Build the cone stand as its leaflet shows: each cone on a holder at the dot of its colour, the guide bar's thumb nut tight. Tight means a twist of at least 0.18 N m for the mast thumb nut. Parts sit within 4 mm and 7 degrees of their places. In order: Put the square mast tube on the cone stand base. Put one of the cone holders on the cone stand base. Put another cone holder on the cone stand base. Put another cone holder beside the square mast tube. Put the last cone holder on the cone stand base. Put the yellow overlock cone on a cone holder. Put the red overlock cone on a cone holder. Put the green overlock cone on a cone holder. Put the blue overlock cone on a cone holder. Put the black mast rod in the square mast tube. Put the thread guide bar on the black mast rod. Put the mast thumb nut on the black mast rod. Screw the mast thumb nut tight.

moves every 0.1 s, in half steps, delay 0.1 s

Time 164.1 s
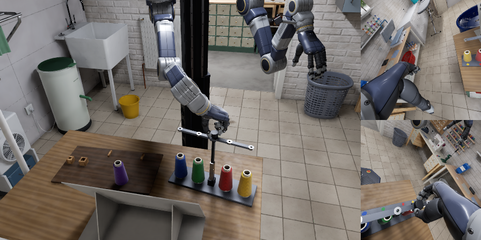C534 R527651445501600500590499543023t515528624i524566625m506566625r490541563l479539557e487614502 L615614491500600500474500596096t515512623i521394624m504394625r487393622l472396602e605631550

Rr500500497l500500498
R500500503
R500500503500508500500r500501497l500500498
R500500503499544502500
R499500502499580502500r500501497l500501498
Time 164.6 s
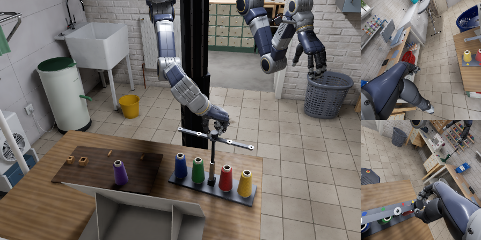C534 R528651445501600500591499541023t515528624i524566625m506565625r490541559l479540554e487615503 L615614491500600500474500596096t515512623i521394624m504394625r487393622l472396602e605631550

R498500503500598500500
R498500503500604500500
R500500503500606500500t502511498r500501499l500501499
R500500503500608500500
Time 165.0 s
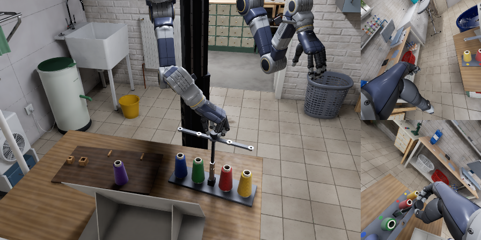C534 R527651445500600500597500476023t514528624i524565625m506565625r490541557l478541552e486631516 L615614491500600500474500596096t515512623i521394624m504394625r487393622l472396602e605631550

R499500502500608500500
R499500502500608500500
R499502502499608502500
R499502502499608502500
